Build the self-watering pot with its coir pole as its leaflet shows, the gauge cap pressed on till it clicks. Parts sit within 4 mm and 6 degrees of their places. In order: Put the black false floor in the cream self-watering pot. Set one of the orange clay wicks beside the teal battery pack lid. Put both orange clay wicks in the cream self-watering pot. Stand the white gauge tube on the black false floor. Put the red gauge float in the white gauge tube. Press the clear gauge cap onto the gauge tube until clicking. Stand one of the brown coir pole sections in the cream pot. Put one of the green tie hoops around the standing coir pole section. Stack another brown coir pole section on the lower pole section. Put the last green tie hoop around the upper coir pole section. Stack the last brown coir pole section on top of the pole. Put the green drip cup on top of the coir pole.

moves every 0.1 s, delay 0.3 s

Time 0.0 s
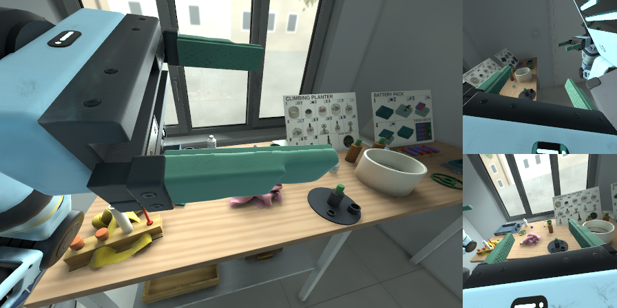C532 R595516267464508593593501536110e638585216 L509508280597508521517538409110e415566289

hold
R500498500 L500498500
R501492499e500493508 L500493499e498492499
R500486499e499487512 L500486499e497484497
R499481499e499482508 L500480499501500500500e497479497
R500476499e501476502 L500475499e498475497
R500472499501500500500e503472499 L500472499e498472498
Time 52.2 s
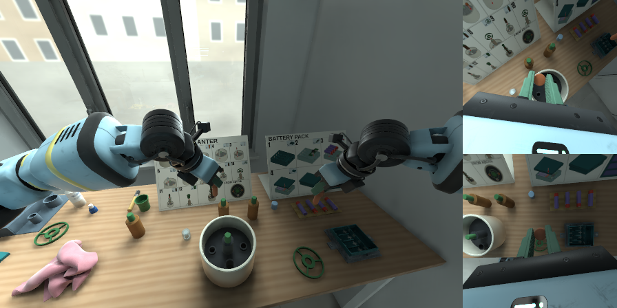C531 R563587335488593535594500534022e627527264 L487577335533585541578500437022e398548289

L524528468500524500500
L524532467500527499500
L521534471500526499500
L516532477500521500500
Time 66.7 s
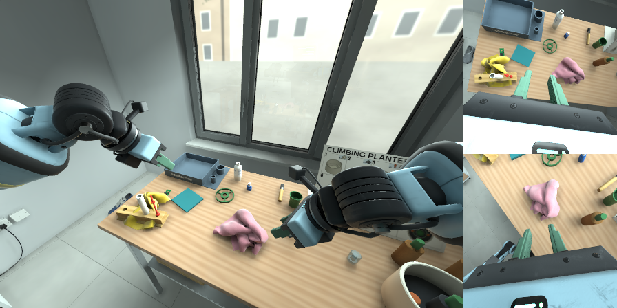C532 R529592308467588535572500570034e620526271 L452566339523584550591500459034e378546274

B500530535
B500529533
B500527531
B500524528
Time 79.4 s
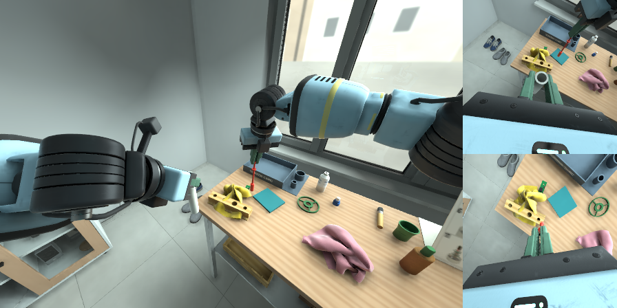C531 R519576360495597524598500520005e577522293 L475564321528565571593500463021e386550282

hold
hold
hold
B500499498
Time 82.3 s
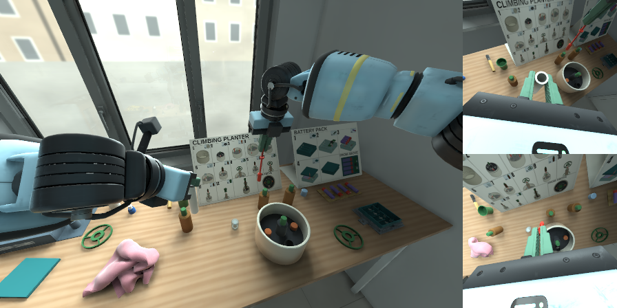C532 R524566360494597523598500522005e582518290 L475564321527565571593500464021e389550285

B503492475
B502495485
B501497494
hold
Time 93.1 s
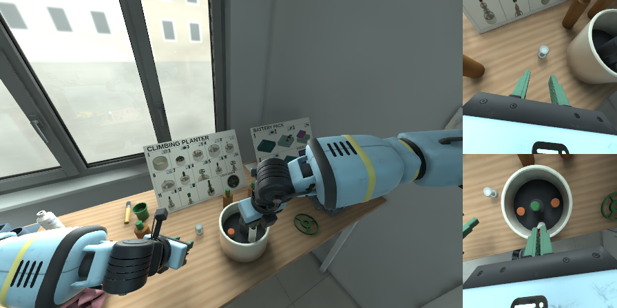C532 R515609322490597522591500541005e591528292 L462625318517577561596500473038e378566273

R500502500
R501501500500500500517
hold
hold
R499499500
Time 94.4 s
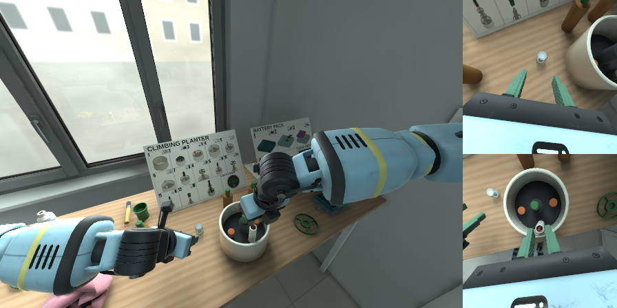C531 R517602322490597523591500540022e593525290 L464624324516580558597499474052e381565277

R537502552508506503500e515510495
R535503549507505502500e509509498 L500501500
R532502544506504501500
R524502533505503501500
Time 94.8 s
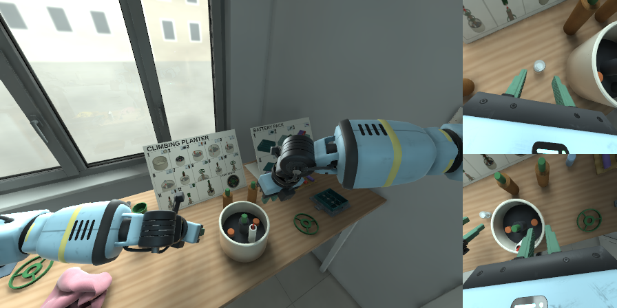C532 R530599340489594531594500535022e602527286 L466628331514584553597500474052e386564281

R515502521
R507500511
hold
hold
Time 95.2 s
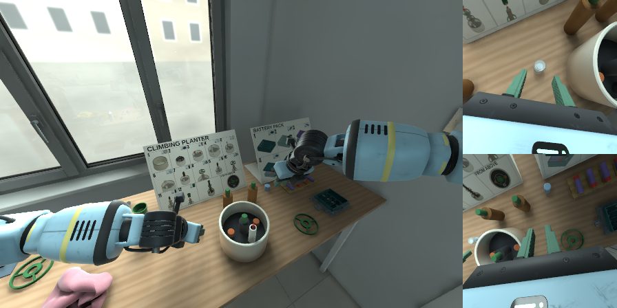C532 R544601359488591539596500529022e605532286 L466628331514584553597500474052e386565281

hold
L501508505499499500500
L503516511
L504522515
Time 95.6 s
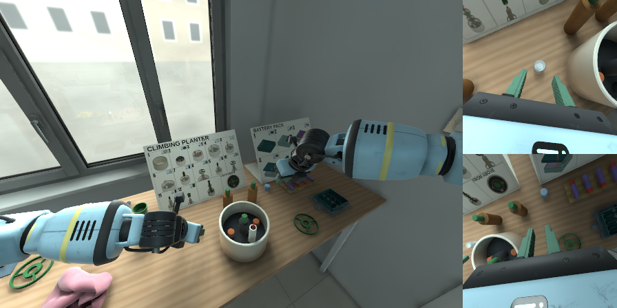C532 R545601362488591540596500529022e605533286 L466628331515584553597500474052e386565281

L504525517500499501500
L504520513
L503512509
L500506504
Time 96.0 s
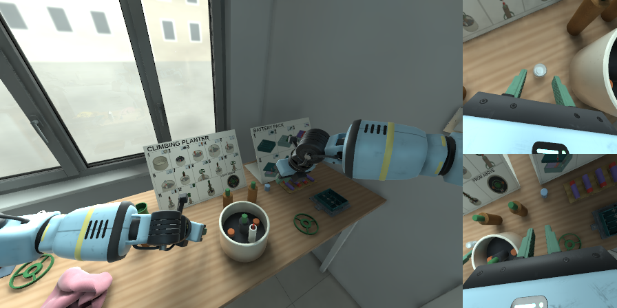C531 R545601362488591540596500529022e605533286 L467633334514584552597499475052e389568282

L500502501
hold
L500500500500500500460
L500500500500500500460
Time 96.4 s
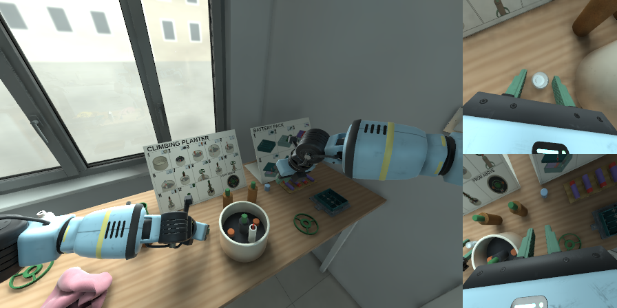C532 R545601362488591540596500529022e605533286 L468641339513584552597500476052e393572284

L500500500500500500460e500496501
hold
hold
L500500500500500500460
L500500500500500500471
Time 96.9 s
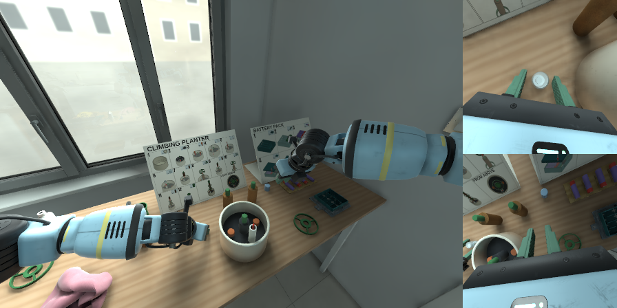C532 R545601362488591540596500529022e605533286 L468641339513584552597500476052e393571284

R500500500
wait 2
L500491500
L501481499
L504467498498502501500
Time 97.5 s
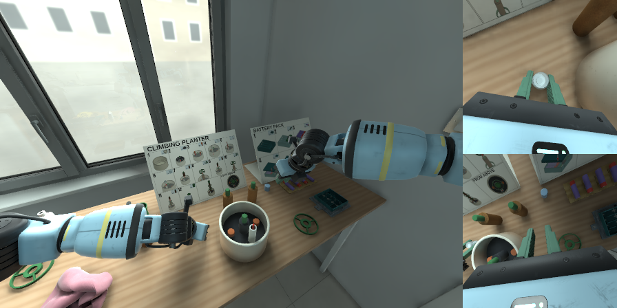C532 R545601362488591540596500529022e605533286 L469641340513584552597500476028e393571284

L509456496497505501500e499473505
L519451491496508501500e504469508
L528452485496510501500e511472510
L537457481495512502500e520475513
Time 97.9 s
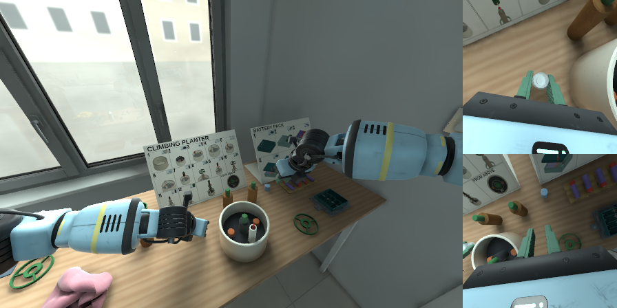C532 R545601362488591540596500529022e605533286 L469633339513585552597500475028e392567285

L542464479495512503500e527478515
L547471477495512503500e534482516
L549477475495512502500e539485515
L548483476496510502500e539488513
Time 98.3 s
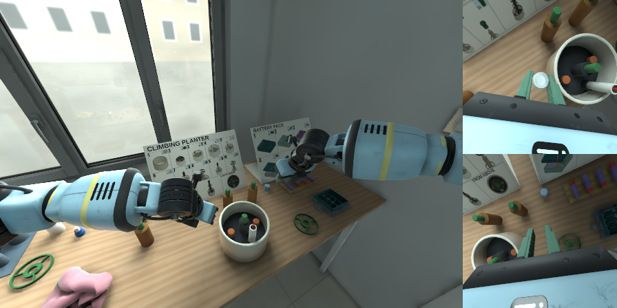C532 R545601362488591540596500529022e605533286 L481612333519588544592500461028e397554289

L543487479497508501500
L531492485498505501500
L519495490
L509498495500501500500
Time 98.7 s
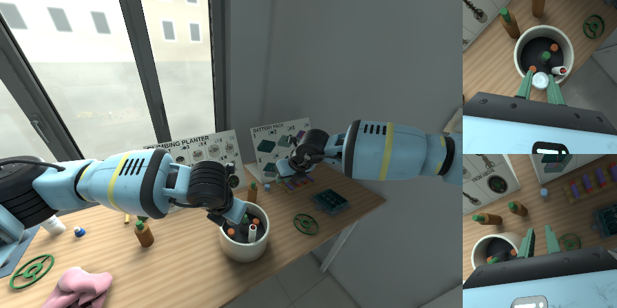C532 R545601362488591540596500529022e605533286 L499602324522591535585500447028e414547296

L504499498
hold
hold
hold
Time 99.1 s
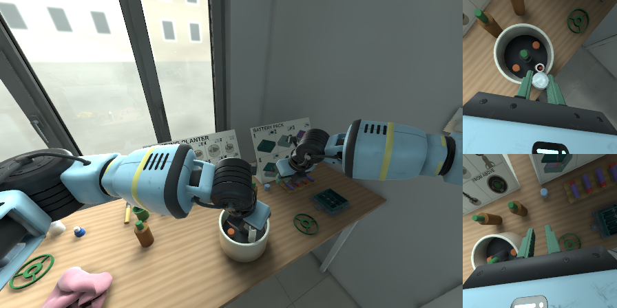C532 R545601362488591540596500529022e605533286 L512599318522592531581500441028e423546298

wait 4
L505503507
L510506514
L509514514
L506520510
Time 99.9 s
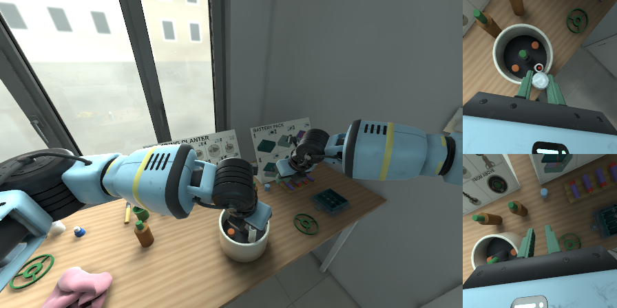C532 R545601362488591540596500529022e605533286 L512599318523592531581500441028e423546298

L503518505
L501513501
L501509500
L500508499
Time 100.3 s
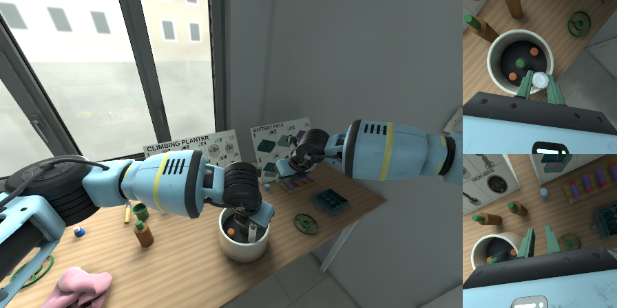C532 R545601362488591540596500529022e605533286 L516606324522592531581500441028e427550298

L500505500
hold
hold
hold
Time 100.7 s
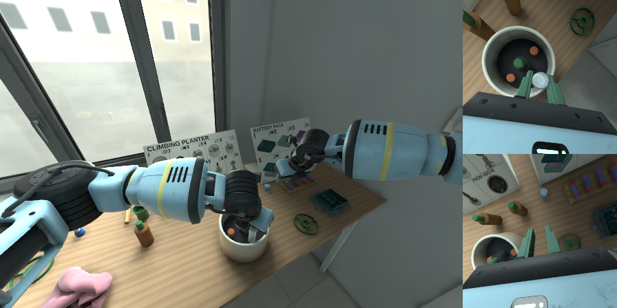C532 R545601362488591540596500529022e605533286 L516610324523592531581500441028e427552299

L499501500504500497500
L499501500508500494500
L499500499509500493500
L499501499507500494500e490502498
L500503500504500497500
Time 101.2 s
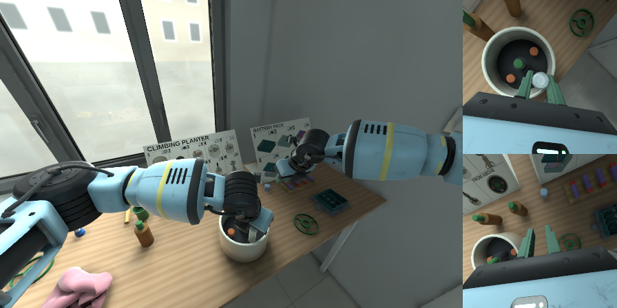C532 R545601362488591540596500529022e605533286 L516610324524591534581500441028e426553298

L500505500
L500507500500500500500
L500508500
L500508500
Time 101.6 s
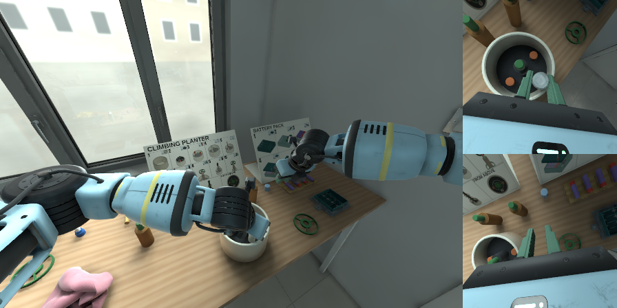C531 R545601362488591540596500529022e605533286 L516610324532584543581500441028e422554298

hold
L500506500
L500503501
L500502501
L500500500
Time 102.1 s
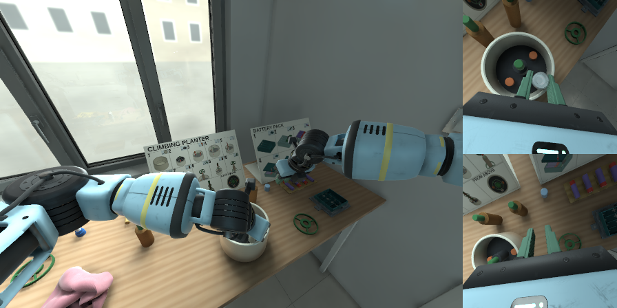C531 R545601362488591540596500529022e605533287 L516610324532584544581500441028e422555298

L500500500
hold
hold
hold
L500500500500500500517
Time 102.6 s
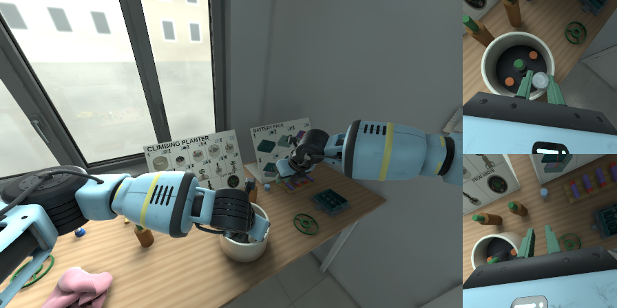C532 R545601362488591540596500529022e605533286 L516610323532584543581500441028e422555298

hold
hold
hold
L499497499
L496490495
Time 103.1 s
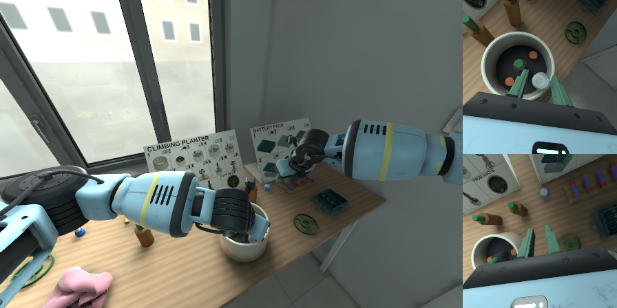C532 R545601362488591540596500529022e605533286 L516610323532584543581500441045e422555298

R496502500501501500540 L493481491
R490504501502502501540 L489473486
R481509502505505501540 L481473486500499500500
R471514504509509502500 L470480490500497500500e472485493
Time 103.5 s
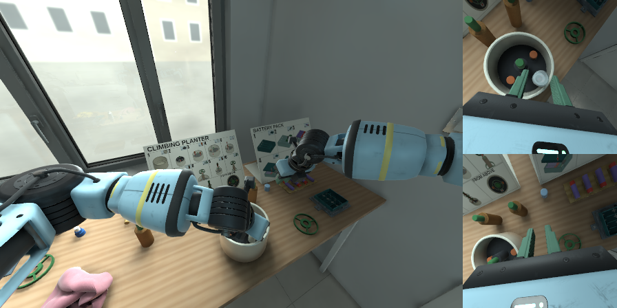C532 R545601362488591541596500528022e605533286 L515607322532584543581500441045e421554298

R464517504512511502500 L458489496500495500500e462490488
R463516504512511502500 L450497500500493500500e455497483
R468512504510509502500 L445501503500491500500e453501479
R480511501506505501500 L444506504499490500500e454504476
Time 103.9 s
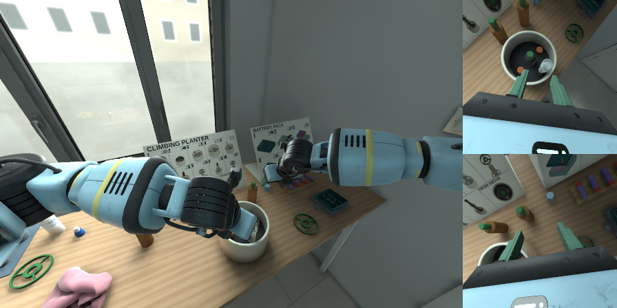C532 R535606363491586550598500519068e600534289 L504597317531584545583500444045e412547295

R489505501504502501500 L444506505500489500500e457504473
R495502500 L444505505500489501500e458503470
R497502500 L447506504500491501500e462504468
R499500500 L453505504500493500500e467503468
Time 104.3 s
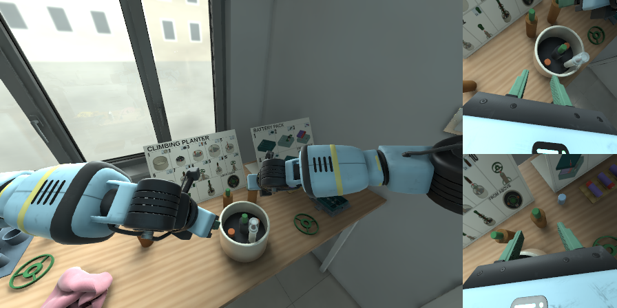C532 R524611364495578562600500508068e589537294 L480597318525584548590499456045e392547286

L462504503500494500500
R501501500500501500500 L473503502
L486501501
L494501501500499500500
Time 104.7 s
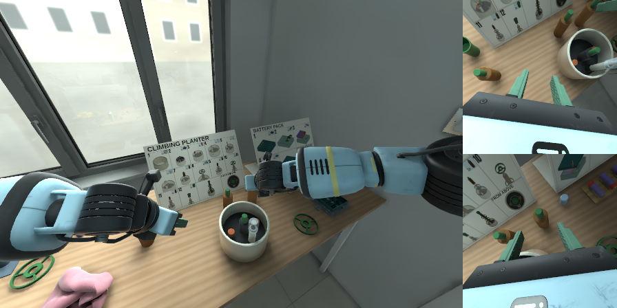C531 R523611364495578562600500508068e588538295 L458600319518584551595499468045e375549272

hold
L500500500
hold
R500504503
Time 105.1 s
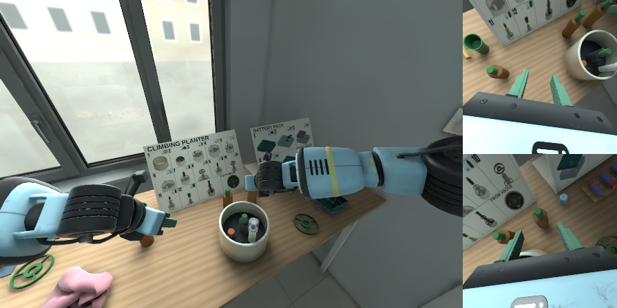C531 R523611364496578563600500507068e588538295 L452600320517584552595499470045e370550266

R500511508
R500522515
R500532523500499499500e484521507
R500535527e480524507
R499532525e480525506
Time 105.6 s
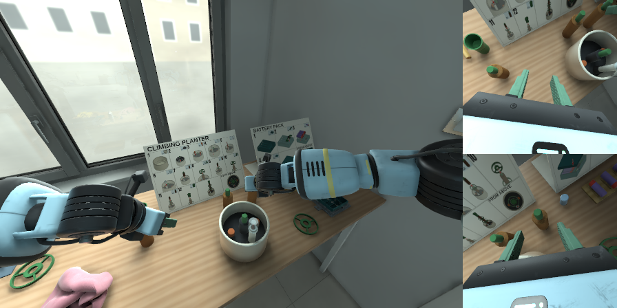C531 R523615367495578563600500507068e587540296 L452600320517584552595499470045e370550266

R499525519
R499518513
R500508508
hold
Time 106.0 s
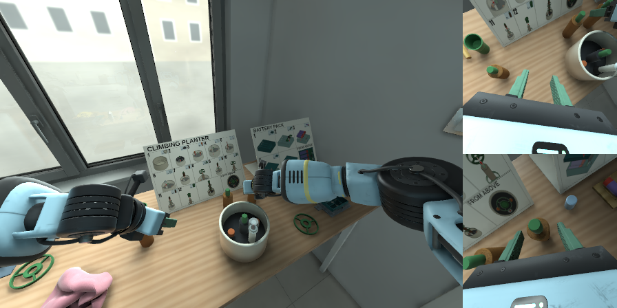C532 R522629377496578562600499508068e579550298 L452600319517584552595500470045e370549266

hold
R500500500500500500460
R500500500500500500460
R500500500500500500460
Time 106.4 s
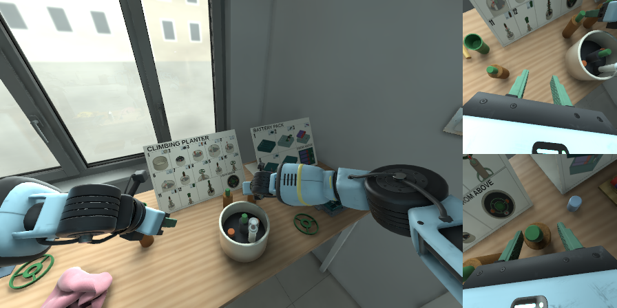C532 R522632380495578563600500508068e575554299 L452600319517584552595500470045e370550266

R500500500500500500460
R500500500500500500490
R500500500500500500490
R500500500500500500490
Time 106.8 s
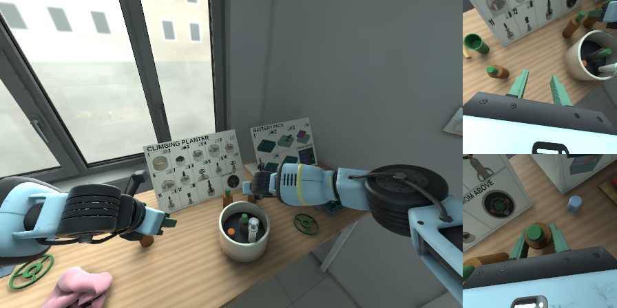C532 R522632380495578563600500508041e575554299 L452600319517584552595499470045e370550266

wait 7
R500492500
R500482499
R499469496500498500500
R498461490500496499500e512471497
R497455482500496500500e517466494
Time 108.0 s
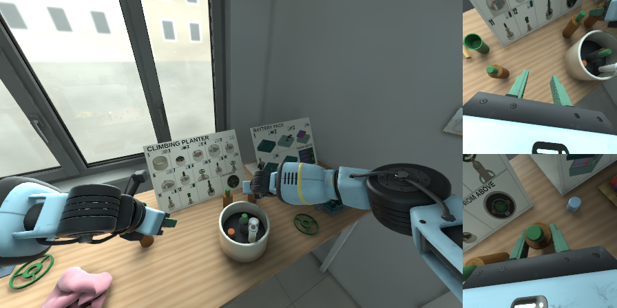C532 R522630380496578563600500508041e576554299 L452600319517584552595499470045e370550266

R494455473499495500500e520467491
R493458465499493500500e523468488
R492462460500492500500e522471487
R491467455500492500500e521474487
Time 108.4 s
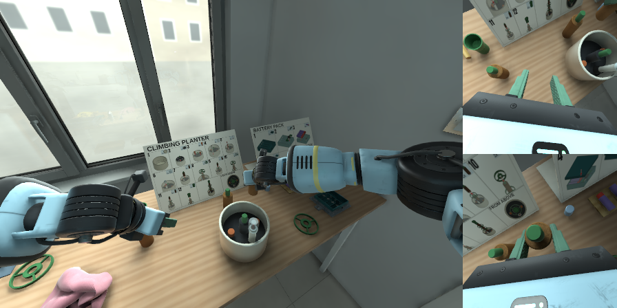C532 R521615376493578563599499512041e582542297 L452600319517584552595499470045e370550266

R490470452499492500500e518477486
R490476451499492500500e515481487
R490476450500492500500e515480486
R490478449499493500500e511481487
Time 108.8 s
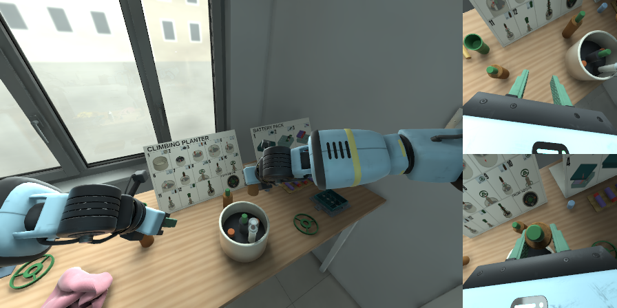C531 R518597359486577562597499523041e591529292 L452600320517584552595499470045e370550266

R490479449499493500500e508482488
R492489453499494500500e504487491
R492497461500496500500
R495507475499498500500
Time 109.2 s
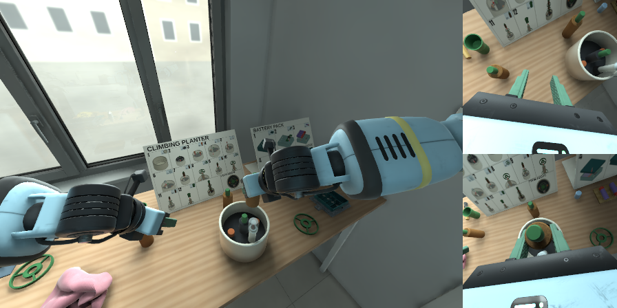C531 R514586336478578559594500535041e597520286 L452600319517584552595499470045e370549266

R497510489
R499509497500499500500
R499505499
hold
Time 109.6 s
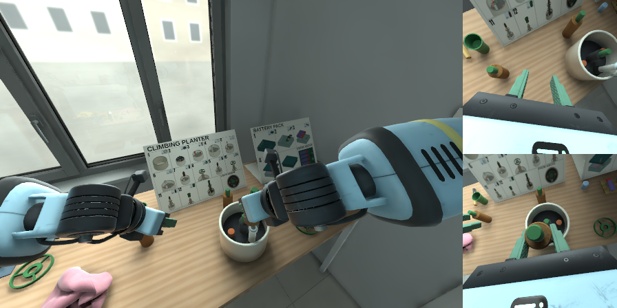C531 R511585319475578557591500540041e598517284 L452600319517584552595499470045e370550266

hold
R500500500
hold
hold
hold
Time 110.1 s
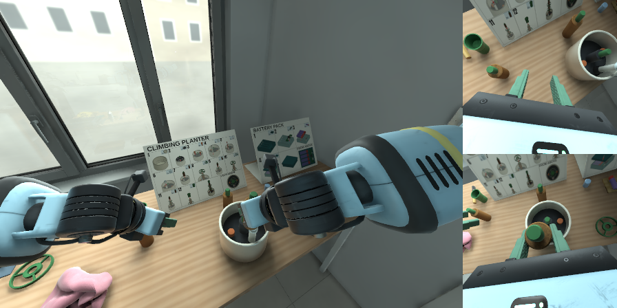C532 R511587318474578557591500541041e598518285 L452600319517584552595499470045e370549266

hold
R499500508
R498500518
R497502526e497504504
R497506531e495504505
R497514530
R497521524
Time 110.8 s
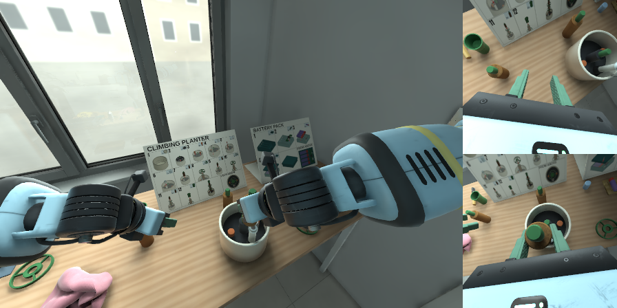C531 R510587322475578557591500541041e598519285 L452600319517584552595500470045e370550266

R499525514
R500524505
R500518501e497508504
R500512500e497505503
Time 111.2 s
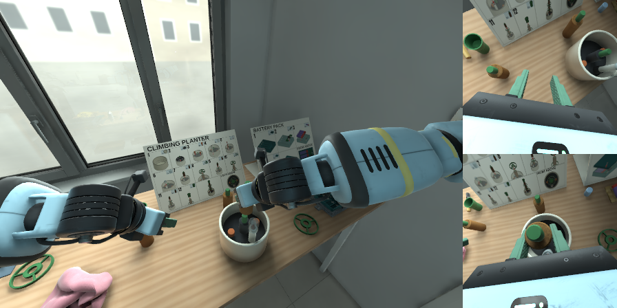C532 R509593335475578557591500541041e594524289 L452600319517584552595500470045e370550266

R500509500e500505501 L500500500
R500508500
R500504500
hold
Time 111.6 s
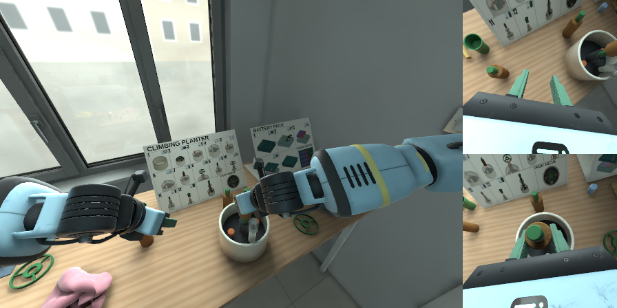C531 R509601336474578557591500541041e593529291 L452600319517584552595500470045e370550266

hold
R500507500
R500513499
R500513499
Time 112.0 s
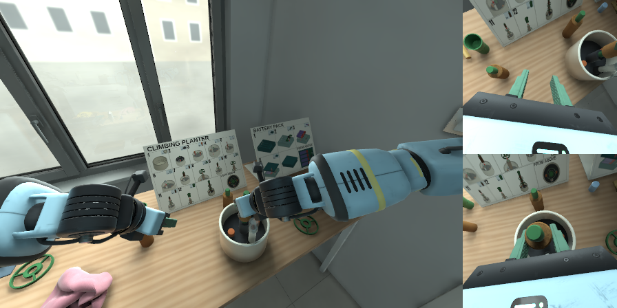C532 R509603336474578557591500541041e593530292 L452600320517584552595499470045e370550266

R500510500
R500506500
hold
hold
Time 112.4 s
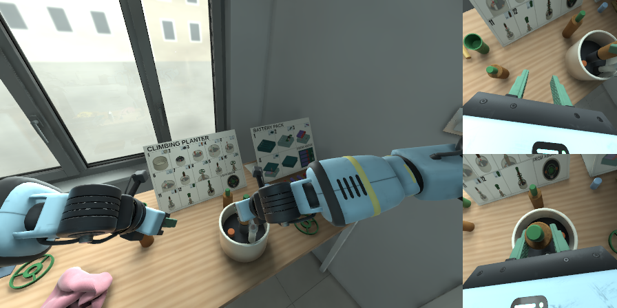C532 R509608336474578557591500541041e593533292 L452600319517584552595499470045e370550266

R500500500500500500500
hold
hold
hold
R500500500500500500517
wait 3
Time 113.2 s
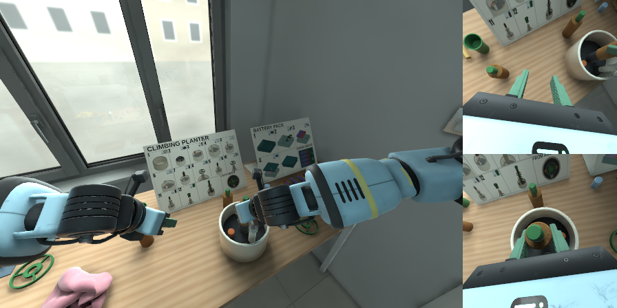C532 R509609336474578558591499541041e593534293 L452600320517584552595499470045e370550266

R501498498 L496501499500499500540
R502492494 L488503498500497500540
R505483488 L475505497500493500540
R508474481 L459509495500487500540
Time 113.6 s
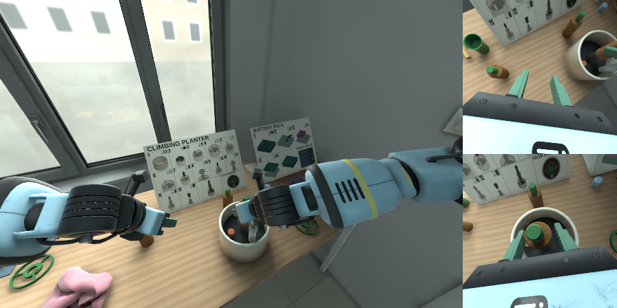C532 R509609336474578558591499541058e593534293 L452600320517584552595499470045e370550266

R514471478e517479485 L447512493500481500527
R524476482499502500500e524481481 L440513492500475500500
R535487490498504500500e529491479 L436515491500470500500
R546502501498505499500e534503478 L436515491500468501500
